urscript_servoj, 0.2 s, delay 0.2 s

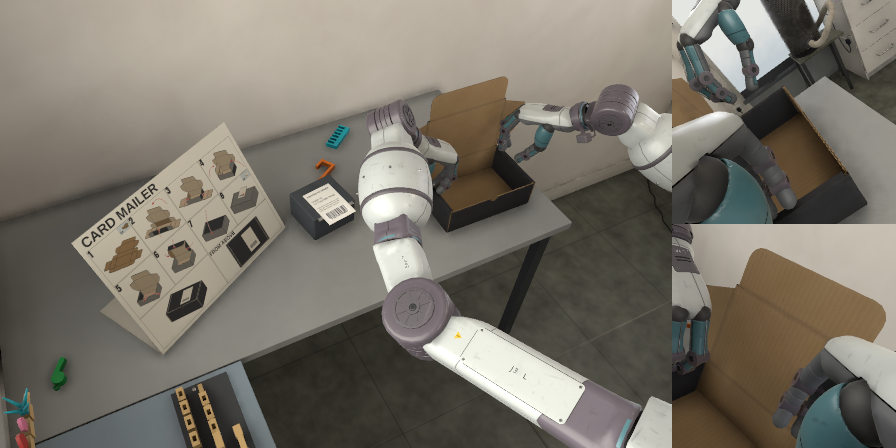R joints 89 33 -43 94 51 -65 24, 895 -88 142, 18 25 -95, 90 34 26, 24, tips 22 36 153, 30 80 154, 5 81 154. L joints 107 26 -60 57 100 -84 -65, 903 125 91, 1 -2 -100, 2 100 -2, 15, tips 22 -38 153, 30 -74 153, 6 -73 151. Torso joints 362. Base. Camera 90 745 1081, 61 -27 -75, -41 -91 0
servoj([1.5522, 0.5789, -0.7531, 1.6490, 0.8822, -1.1284, 0.4254]) # right
rq_move(203) # right
set_thumb([0.022, 0.036, 0.153]) # right
set_index([0.030, 0.080, 0.154]) # right
set_middle([0.005, 0.081, 0.154]) # right
servoj([1.8592, 0.4608, -1.0495, 0.9901, 1.7468, -1.4674, -1.1420]) # left
rq_move(222) # left
set_thumb([0.022, -0.038, 0.153]) # left
set_index([0.030, -0.074, 0.153]) # left
set_middle([0.006, -0.073, 0.151]) # left
set_torso([0.362])
set_base([0.000, 0.000, 0.0000])

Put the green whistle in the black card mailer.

servoj([1.5571, 0.5749, -0.7542, 1.6378, 0.8889, -1.1312, 0.4189]) # right
set_thumb([0.021, 0.035, 0.153]) # right
servoj([1.8492, 0.4510, -1.0606, 0.9724, 1.7357, -1.4657, -1.1499]) # left
rq_move(204) # left
set_index([0.030, -0.080, 0.155]) # left
set_middle([0.006, -0.084, 0.157]) # left
set_torso([0.361])
set_base([0.000, 0.000, 0.0002])
